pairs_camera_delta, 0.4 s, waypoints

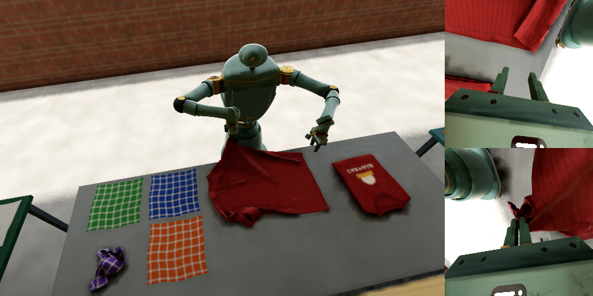R 58 -68 1378, 3 58 81, 16 80 -58, 5. L 549 -7 1299, 5 62 78, -17 -77 62, 42. Base. Camera 1955, -4 -62 -78

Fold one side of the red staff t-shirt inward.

R: position x=-22 y=-3 z=+35 rotation rx=+3.4 ry=-1.3 rz=-0.3 grip=+1 | base forward=+0 left=+0 turn_left=+0.0
